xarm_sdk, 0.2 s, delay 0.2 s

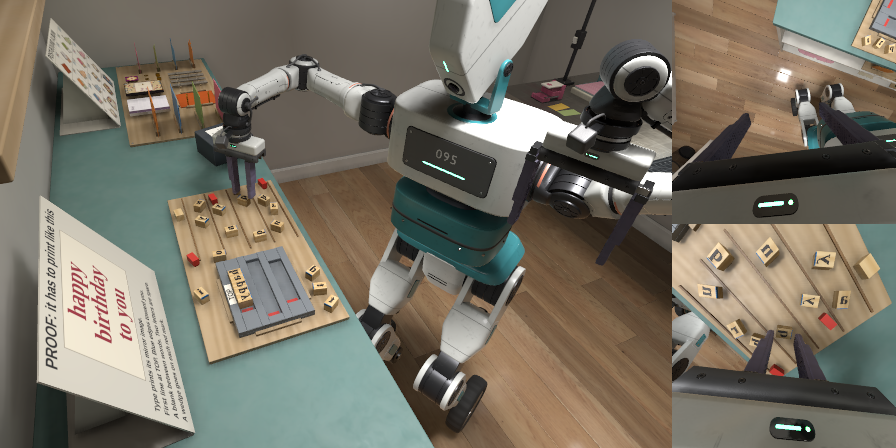R 289 -494 53, 0 0 -100, 28 -96 0, 38. L 280 265 335, 0 0 -100, 0 -100 0, 128. Base. Camera 928 330 779, -61 -48 -63, -64 76 5
right.set_servo_cartesian([288.6, -494.5, 53.1, -179.9, 0.2, 16.0])
right.set_gripper_position(251)
left.set_servo_cartesian([280.4, 264.7, 335.0, 179.9, -0.1, 0.0])
left.set_gripper_position(850)
base.move(0.0, 0.0, 0.0)

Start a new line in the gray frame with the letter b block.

right.set_servo_cartesian([289.0, -493.9, 35.8, -180.0, 0.1, 16.0])
right.set_gripper_position(0)
base.move(-0.2, 0.0, 0.0)
